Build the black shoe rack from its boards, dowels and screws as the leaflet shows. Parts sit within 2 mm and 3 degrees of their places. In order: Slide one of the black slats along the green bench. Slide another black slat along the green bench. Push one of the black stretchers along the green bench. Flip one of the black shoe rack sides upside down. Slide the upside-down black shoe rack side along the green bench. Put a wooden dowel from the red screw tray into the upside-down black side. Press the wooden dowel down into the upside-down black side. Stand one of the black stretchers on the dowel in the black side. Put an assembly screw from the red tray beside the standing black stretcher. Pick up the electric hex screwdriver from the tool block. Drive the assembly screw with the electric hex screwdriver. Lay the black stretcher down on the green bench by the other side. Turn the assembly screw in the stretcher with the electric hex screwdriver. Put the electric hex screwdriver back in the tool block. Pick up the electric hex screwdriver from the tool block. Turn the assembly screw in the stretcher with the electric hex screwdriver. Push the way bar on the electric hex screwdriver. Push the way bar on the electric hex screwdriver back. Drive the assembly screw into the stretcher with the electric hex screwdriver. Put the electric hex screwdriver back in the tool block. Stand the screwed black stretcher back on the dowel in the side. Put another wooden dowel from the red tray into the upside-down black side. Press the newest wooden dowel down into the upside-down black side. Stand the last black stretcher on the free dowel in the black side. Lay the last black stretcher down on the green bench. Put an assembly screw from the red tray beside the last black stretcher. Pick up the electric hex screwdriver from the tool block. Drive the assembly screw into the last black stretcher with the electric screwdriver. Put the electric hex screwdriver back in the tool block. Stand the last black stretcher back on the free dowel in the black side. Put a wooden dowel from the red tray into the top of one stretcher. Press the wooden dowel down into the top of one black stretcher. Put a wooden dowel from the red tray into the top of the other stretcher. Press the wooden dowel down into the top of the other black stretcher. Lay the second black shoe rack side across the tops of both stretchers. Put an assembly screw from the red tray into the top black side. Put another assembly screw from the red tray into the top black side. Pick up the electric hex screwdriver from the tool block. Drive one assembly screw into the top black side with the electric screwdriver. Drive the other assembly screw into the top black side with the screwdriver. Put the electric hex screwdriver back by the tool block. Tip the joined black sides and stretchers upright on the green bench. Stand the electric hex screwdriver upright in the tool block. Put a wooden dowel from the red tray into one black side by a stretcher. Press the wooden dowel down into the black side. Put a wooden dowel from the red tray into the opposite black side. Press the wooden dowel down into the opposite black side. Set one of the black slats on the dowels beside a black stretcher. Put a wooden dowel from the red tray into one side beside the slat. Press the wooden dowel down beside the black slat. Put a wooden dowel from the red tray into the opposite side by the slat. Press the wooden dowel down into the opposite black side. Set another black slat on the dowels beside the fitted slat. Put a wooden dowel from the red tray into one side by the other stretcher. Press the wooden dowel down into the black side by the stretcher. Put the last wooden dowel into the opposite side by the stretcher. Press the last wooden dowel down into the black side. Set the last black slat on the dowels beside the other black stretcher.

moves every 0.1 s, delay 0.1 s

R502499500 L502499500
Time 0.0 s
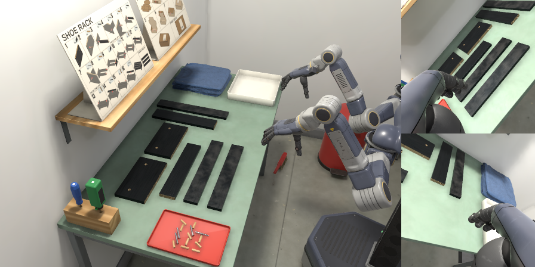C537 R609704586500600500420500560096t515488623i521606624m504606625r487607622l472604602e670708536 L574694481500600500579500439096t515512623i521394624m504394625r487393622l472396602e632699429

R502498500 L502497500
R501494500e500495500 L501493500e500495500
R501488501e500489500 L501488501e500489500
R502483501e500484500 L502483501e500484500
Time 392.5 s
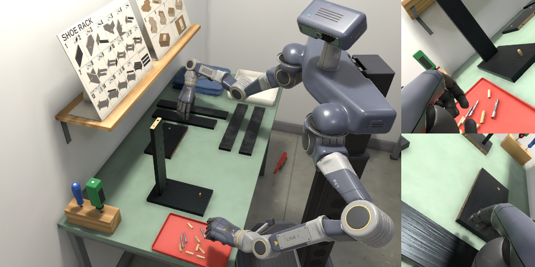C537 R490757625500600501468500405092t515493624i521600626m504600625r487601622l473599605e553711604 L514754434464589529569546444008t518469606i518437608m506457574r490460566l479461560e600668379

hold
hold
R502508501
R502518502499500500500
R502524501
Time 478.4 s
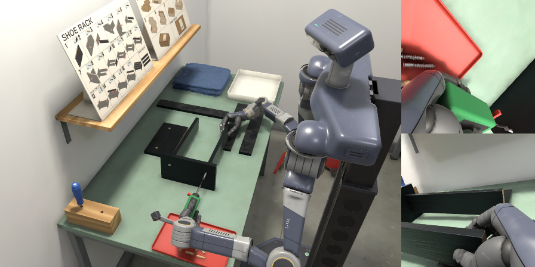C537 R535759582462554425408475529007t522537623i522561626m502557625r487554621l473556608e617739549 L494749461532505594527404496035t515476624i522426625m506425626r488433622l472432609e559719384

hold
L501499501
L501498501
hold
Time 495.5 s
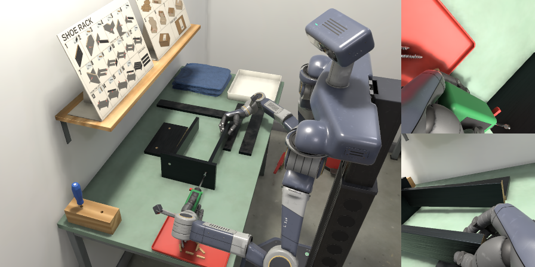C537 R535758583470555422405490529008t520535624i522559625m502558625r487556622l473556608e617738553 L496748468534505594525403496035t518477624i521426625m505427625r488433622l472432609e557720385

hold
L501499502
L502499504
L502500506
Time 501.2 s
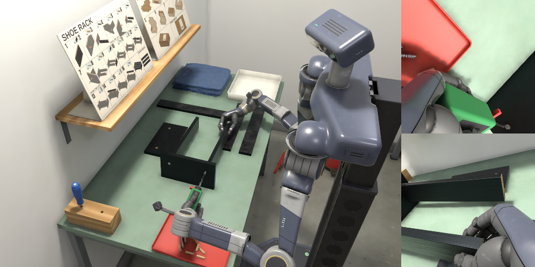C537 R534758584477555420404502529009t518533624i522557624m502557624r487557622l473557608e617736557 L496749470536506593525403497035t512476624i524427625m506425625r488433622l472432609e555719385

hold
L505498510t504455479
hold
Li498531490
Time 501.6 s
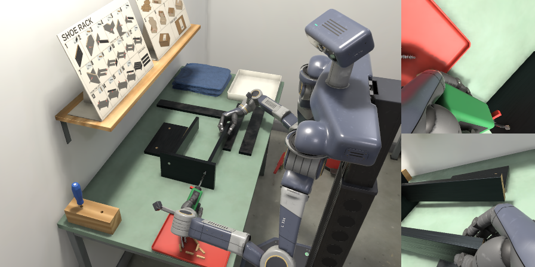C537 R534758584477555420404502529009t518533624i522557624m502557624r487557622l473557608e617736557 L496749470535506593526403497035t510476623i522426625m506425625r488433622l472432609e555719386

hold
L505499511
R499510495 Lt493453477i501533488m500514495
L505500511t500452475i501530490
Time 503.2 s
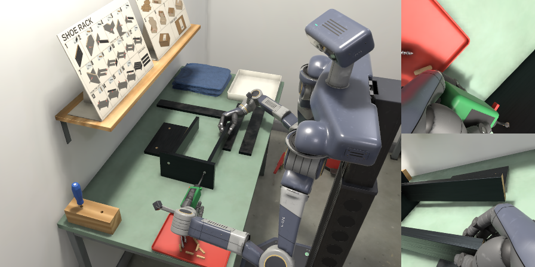C537 R535758584477556420404502529009t518532624i522556624m502557624r487557622l473557608e617736557 L497748472535505593523403496032t529476623i518426625m504432624r488433622l472432609e555720386

hold
L504500509
hold
Lt489453476
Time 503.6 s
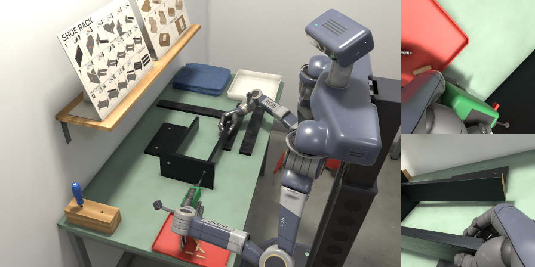C537 R535758584477555420404502529009t518532624i522556624m502557624r487557622l473557608e617736557 L497748472535505593523403496032t529476623i518426625m504432624r488433622l472432609e555720386

hold
L504499508
hold
L504500508
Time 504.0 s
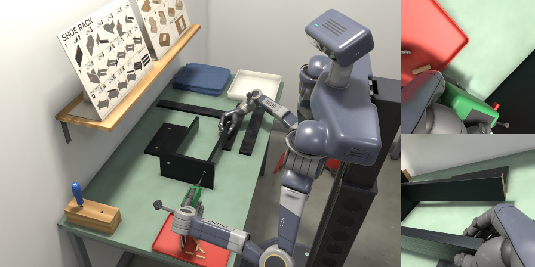C537 R535758584477555420404502529009t518532624i522556624m502557624r487557622l473557608e617736557 L497748472535504594523403496032t529476623i518426625m504432624r488433622l472432609e555720386

L504500508
Lt488453476i503531490
hold
L504500509
hold
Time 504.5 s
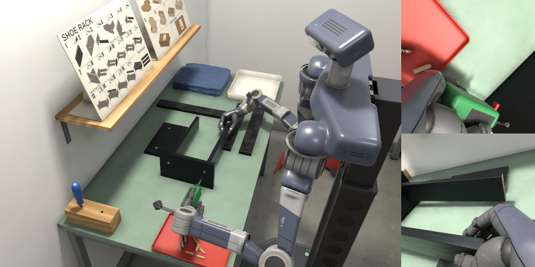C537 R535758584477555420404502529009t518532624i522556624m502557624r487557622l473557608e617736557 L497749472535504594521402497032t529476623i519426625m504432624r488433622l472432609e555720386

L504499509t487452476i501530490
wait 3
L504500506t486452476i503531490
L503499504
L502499502
L500499500
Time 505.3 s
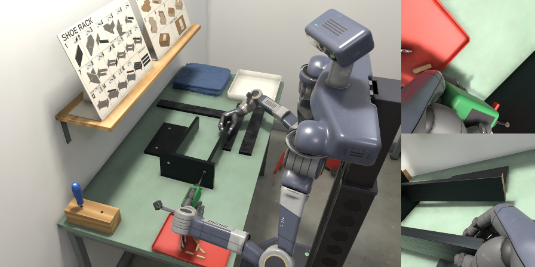C537 R535758584477555420404502529009t518532624i522556624m502557624r487557622l473557608e617736557 L497748472535504594521402496032t529476623i519426625m504432624r488433622l472432609e555720386

hold
hold
hold
R501508495500501500500 L500499500499501499500
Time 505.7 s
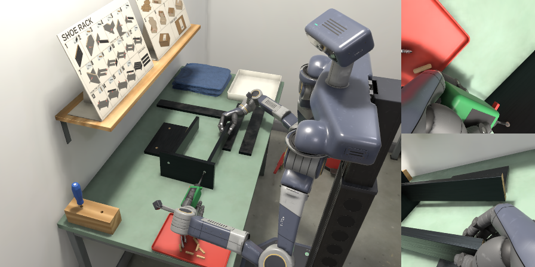C537 R535758584477555420404502529009t518532624i522556624m502557624r487557622l473557608e617736557 L497748472536505593522402497032t529476623i519426625m504432624r488433622l472432609e555720386

R501507494501501503500 L500498501496500492500
R501506494501501504500 L500498500495500489500t485452476i501531490m501512495
R502505494501501504500 L501498500495500488500e483489499
R502504494501500505500 L501498500495500487500
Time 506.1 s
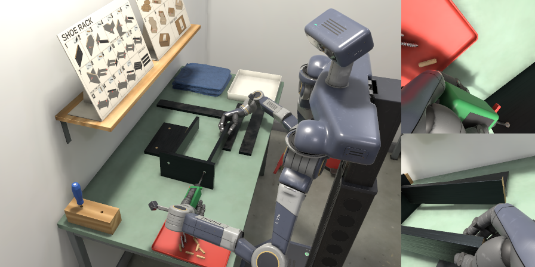C537 R535758584473555421405495530009t518533624i522557625m502557624r487556622l473556608e617737555 L497748472536505593505400503034t524477624i521426625m504430625r488433622l472432609e550717386

R502503494502500505500 L501498501495500487500
R502502495502501505500 L501497501494500486500t494453476i498530490m500517494
R502501495502501506500t504548469i498472485 L502497501495500487500t497454477
L502497501498500493500t501454477m500520493
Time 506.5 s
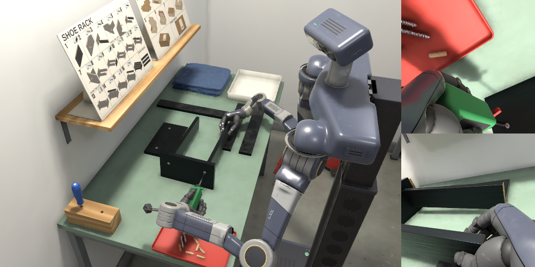C537 R535758583467555423406486530008t519535624i521559625m502557625r487556622l473556608e617738551 L496748472536505593482403513035t513476624i522426626m505425626r488433622l472432609e542713386

L503497502500500498500t505455478i499531490
L503498502
Lt508455478m500522492
R500501497500500501500
R501501496502500505500t503547471i499470485 L502498502t510454477m499522492
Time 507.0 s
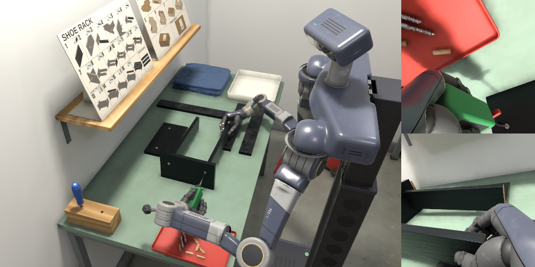C537 R535758583466555424406484530008t519535624i521559625m502557625r487556622l473556608e616738550 L497747472536506593477404515035t512475623i522426626m505425626r488433622l472432609e540712387

R503501496503500509500
R502501496502500507500 Lt510454477
Rt503545471i499468483m503484491
Lt508453476m500519493
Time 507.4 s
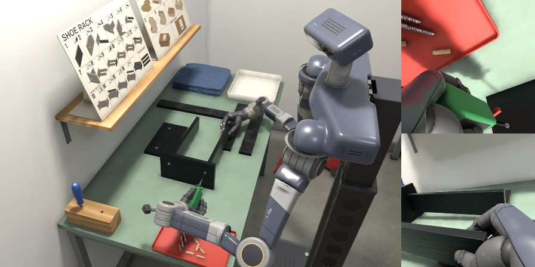C537 R536758583461555426408475529008t519536623i520561626m502558625r487555622l473556608e616739548 L497747472536506593478404514035t517476624i522426626m504426625r488433622l472432609e540711387

hold
Rt501544472 L502499502t508453476
L500499497
L498499491
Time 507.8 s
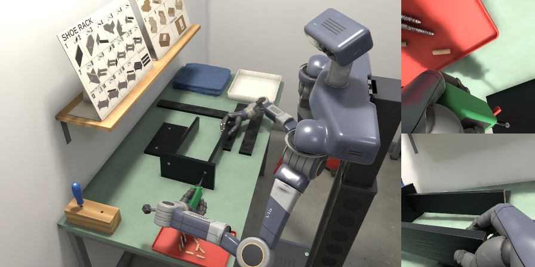C537 R536758583461554426408474530008t520536623i521561626m503557625r487555622l473556608e616739548 L497747471536505593478403514035t519476624i522426626m504427625r488433622l472432609e540712387

L493497483500500501500t508453475
R501500500 L488495476499502503500e493488494
L484492482497507507500e483483497
L481489493496510511500e476481502
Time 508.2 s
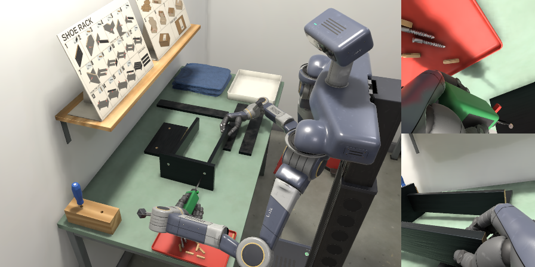C537 R536758582461554425408474529008t521536623i521561626m503557625r487555622l473556608e616739547 L493746464539507592482403515034t525476624i521426626m504429625r488433622l472432609e539709385

L480487498496512513500
Rt499544472 L480486498495512514500
L481486498495512515500
L481486498496512514500t503453476i499532489m501515494
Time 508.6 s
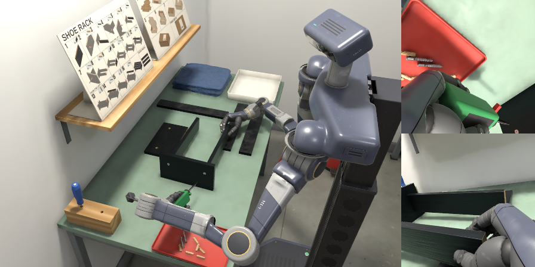C537 R536758582461554425408474529008t520536623i521561626m503557625r487555622l473556608e616739547 L484741462552523582505403523034t526476624i521426626m504429625r488433622l472432609e529701387

L481486498496512514500
L482486498495512514500
L482486498495512514500
L482487498495512514500
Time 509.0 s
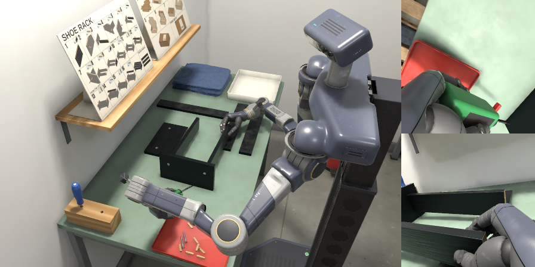C537 R536758582461554425408474529008t520536623i521561626m503557625r487555622l473556608e616739547 L475736461560540570530408527034t527476624i521426626m504430625r488433622l472432609e521693390

L482487498496512514500e488480506
Rt498544473i498467482m502483491 L482486498496512514500
L482486499495512514500
L482486499495512515500
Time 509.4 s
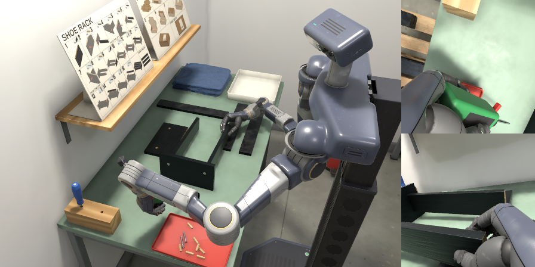C537 R536758582461554426408474529008t520536623i521561626m504557625r487555622l473556608e616739547 L467732459562557555553419525034t527476624i521426626m504430625r488433622l472432609e516684392

L482486499496512515500
L483486498496512514500
L483486498496512514500
L483486498495512514500
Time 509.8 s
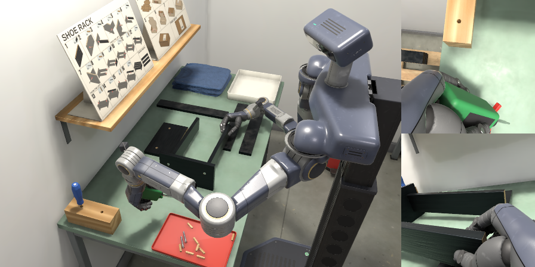C537 R536758582461554425408474529008t520536624i521561626m504557625r487554622l473556608e616739547 L458727458556573539573434517034t527476624i521426626m504430625r488433622l472432609e513678395

L484487498495512514500
Rt497544473 L484487498496512514500
L484486498496513514500e498489501
L483486499495513514500e499489501
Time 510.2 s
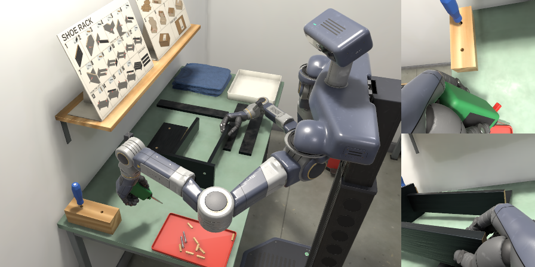C537 R536758582461554425408474529008t520536624i521561626m504557625r487554622l473556608e616739547 L450722456545586524588452506033t527476624i521426625m504430625r488433622l472432609e512674396

L484487499495512514500e500492500
L484487498496512514500e500493499
L484487497496512514500e501495498
L484487498496512514500e501495498
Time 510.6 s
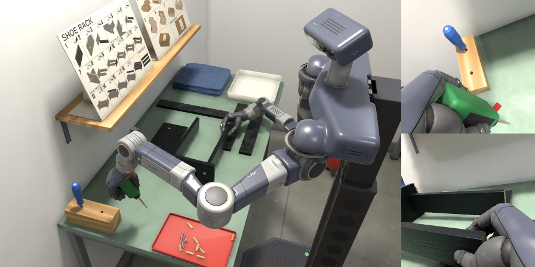C537 R536758582461554425408474529008t520536624i521561626m504557625r487554622l473556608e616739547 L442717454530595510595471491033t527476624i521426625m504430625r488433622l472432609e511670396

Rt496544474 L484486498496512514500
L482488498496512514500
L473491502496511513500
L463495507497509511500
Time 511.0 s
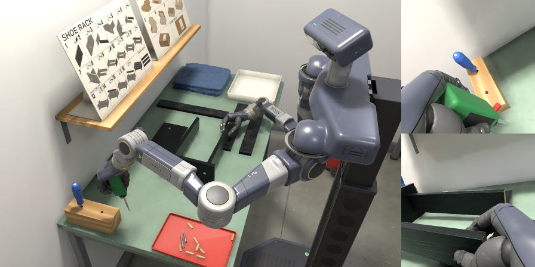C537 R536758582461554426408474529008t520536624i521561626m504557625r487554622l473556608e616739547 L432713453510600500596490474033t527476624i521426625m504430625r488433622l472432609e512668395

L460499512498506507500
L462502513
L472502511
L483501507
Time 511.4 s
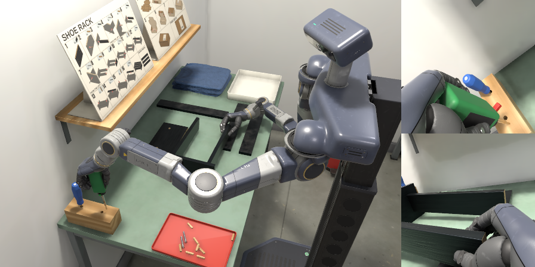C537 R535758582461554425408475529008t520536624i521560626m504557625r487554621l473556608e616739547 L415713458502600496594497467033t528476624i521426625m504430625r488433622l472432609e506669407

L493499503
Rt495544473i498467482r501495498
hold
hold
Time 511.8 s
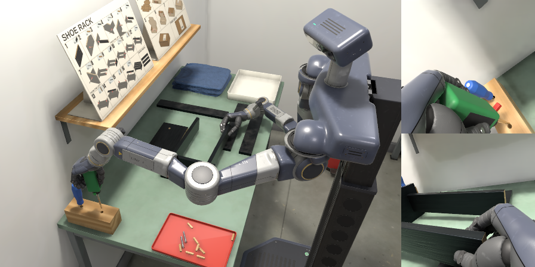C537 R536758582461554425408474529008t520536624i521560626m504557625r487554622l473556608e616739547 L411714459502600497594497467033t528476624i521426625m504430625r488433622l472432609e503669414

hold
hold
L502497501e500495501
L503497501
hold
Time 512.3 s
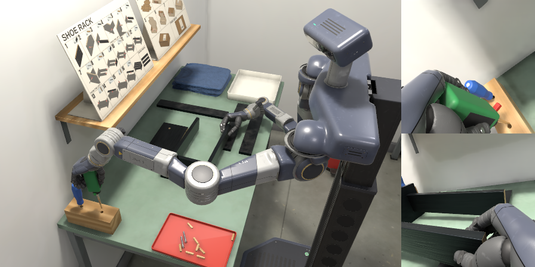C537 R536758582461554425408475529008t520536624i521560626m504557625r487555622l473556608e616739547 L411714459501600496595497467033t528476624i521426625m504430625r488433622l472432609e504668414

hold
hold
L501498501500503501500
L501498501499506501500
L501498500499508501500
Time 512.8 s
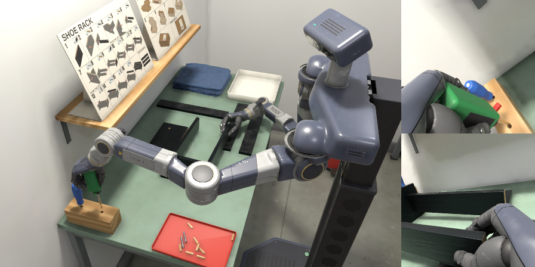C537 R536758582461554425408475529008t520536624i521560626m504557625r487555622l473556608e616739547 L411714459501600497594498466033t528476624i521426625m504430625r488433622l472432609e504668413

L502499500499510500500
L502499500498510500500t500453477
L501498501498509501500
L501498500499507501500
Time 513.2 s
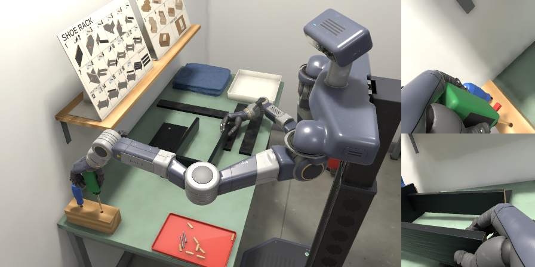C537 R536758582461554425408475529008t520536624i521560626m504557625r487555622l473556608e616739547 L411714459500600494588497453033t528476624i521426625m504430625r488433622l472432609e503669414

L502498500500505501500
hold
Rm501482490r501495498
hold
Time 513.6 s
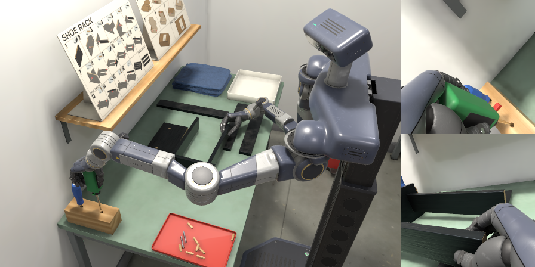C537 R536758582461554425408475529008t520536624i521560626m504557625r487555622l473556608e616739547 L411714459498600493584498446033t527476624i521426625m504430625r488433622l472432609e503670414

hold
L502501500500501500500
Rm499481489 L502504500500503499500
L502507500
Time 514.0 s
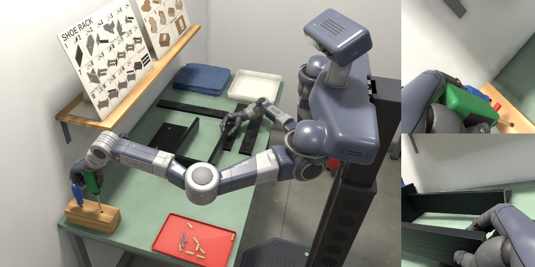C537 R536758582461554425408475529008t520536624i521560626m506557625r488554622l473556608e616739547 L411714459498600493584498446033t527476624i521426625m504430625r488433622l472432609e503670414

L502508501500501500500
L502509501
Rm501483490 L501508500
L501504500
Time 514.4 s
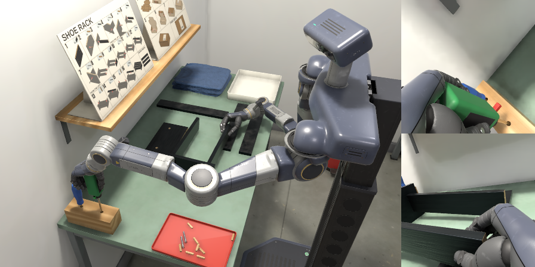C537 R536758582461554425408475529008t519536624i521560626m504557625r488554622l473556608e616739547 L411719459499600493583497444033t527476624i521426625m504430625r488433622l472432609e503672415

Rm500481489
Ri497468482m496479487
hold
Rm500482489 L502499500
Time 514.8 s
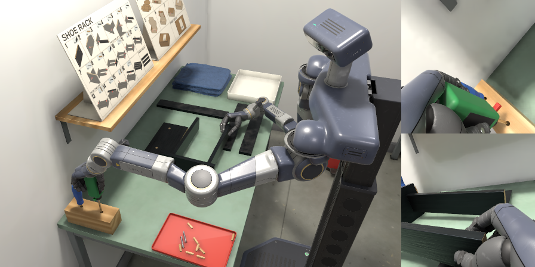C537 R536758582461554425408475529008t519536624i521560626m505557625r488554622l473556608e616739547 L411720459499600493583497444033t527476624i521426625m504430625r488433622l472432609e503673415

L502503501
L502508501
Rm499481488 L502514501500501501500
L502518500
